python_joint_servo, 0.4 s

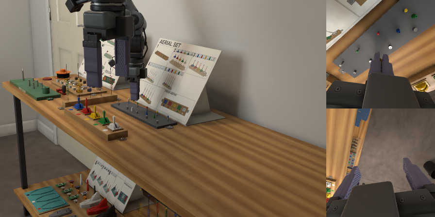R joints 16 0 -3 86 2 -101 1, 523 -225 1100, 0 0 -100, 0 -100 0, 94. L joints -4 54 -46 70 -33 -20 83, 218 477 851, 0 1 -100, 16 -99 -1, 6. Torso joints 742. Base. Camera 928 -904 1268, -38 88 -29, 92 40 2
right.servo_j([0.277, -0.008, -0.052, 1.494, 0.039, -1.771, 0.013])
right.gripper.move(0.094)
left.servo_j([-0.066, 0.945, -0.807, 1.228, -0.570, -0.351, 1.450])
left.gripper.move(0.006)
torso.move(0.742)
base.move(0.000, 0.000, 0.000)

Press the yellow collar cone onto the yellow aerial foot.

right.servo_j([0.277, -0.007, -0.053, 1.494, 0.040, -1.770, 0.014])
left.servo_j([-0.168, 0.985, -0.834, 1.570, -0.532, -0.578, 1.614])
left.gripper.move(0.000)
